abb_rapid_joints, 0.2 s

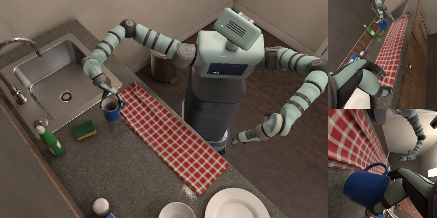R joints 100 132 -95 89 -41 82 17, 408 -560 126, 74 -3 -67, 4 100 0, 72, tips 13 -6 104, 17 78 105, 4 79 105. L joints 143 48 -123 85 -27 52 113, 554 19 123, 0 -1 -100, -18 98 -1, 29, tips 13 -19 105, 18 -60 105, 4 -60 105. Torso joints 156. Camera 1025 -306 1159, -51 -1 -86, -5 100 2
T_ROB_R: MoveAbsJ [99.8,132.1,-94.5,89.2,-40.8,81.6,17.3], vmax, fine, tool0;
T_ROB_R: g_MoveTo 71.7;
T_ROB_R: Set_thumb [13.3,-5.8,104.2];
T_ROB_R: Set_index [17.0,78.3,105.3];
T_ROB_R: Set_middle [3.5,78.7,105.4];
T_ROB_L: MoveAbsJ [142.7,48.4,-123.5,85.0,-26.7,51.8,113.0], vmax, fine, tool0;
T_ROB_L: g_MoveTo 28.7;
T_ROB_L: Set_thumb [12.5,-18.5,104.7];
T_ROB_L: Set_index [17.8,-60.0,105.2];
T_ROB_L: Set_middle [3.7,-59.7,104.9];
Set_torso [156.4];

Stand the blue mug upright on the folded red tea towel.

T_ROB_R: MoveAbsJ [99.1,132.6,-94.4,88.4,-43.5,93.3,6.4], vmax, fine, tool0;
T_ROB_R: g_MoveTo 56.4;
T_ROB_R: Set_thumb [14.8,37.5,103.2];
T_ROB_R: Set_index [16.1,46.1,101.4];
T_ROB_R: Set_middle [3.8,58.4,102.1];
T_ROB_L: g_MoveTo 28.9;
T_ROB_L: Set_thumb [12.1,-17.8,105.0];
T_ROB_L: Set_index [17.8,-59.3,105.3];
